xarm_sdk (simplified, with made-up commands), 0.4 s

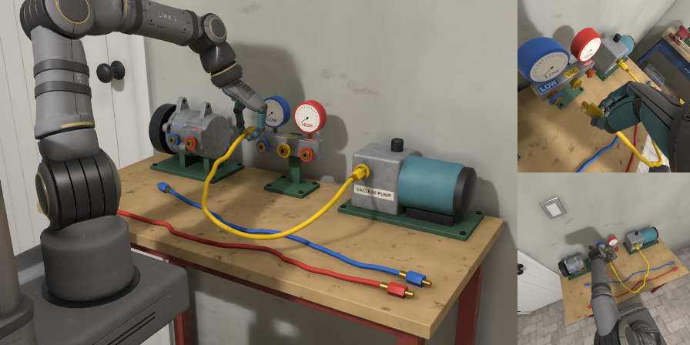R 498 1 158, 16 26 -95, 15 -96 -24, 10, tips 14 26 105, 16 50 106, 3 47 106. Base. Camera -489 -689 513, 78 53 -35, 55 -83 -2
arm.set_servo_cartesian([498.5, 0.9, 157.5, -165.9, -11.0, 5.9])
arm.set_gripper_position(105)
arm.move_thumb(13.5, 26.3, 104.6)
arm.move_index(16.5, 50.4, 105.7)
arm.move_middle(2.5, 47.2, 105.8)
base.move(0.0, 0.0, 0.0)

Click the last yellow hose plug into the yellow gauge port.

arm.set_servo_cartesian([525.6, -33.3, 108.5, -164.8, -10.8, -6.3])
arm.set_gripper_position(0)
arm.move_thumb(16.0, 58.4, 89.6)
arm.move_index(16.6, 27.7, 94.8)
arm.move_middle(4.1, 36.2, 99.5)
base.move(0.2, -0.1, 0.0)
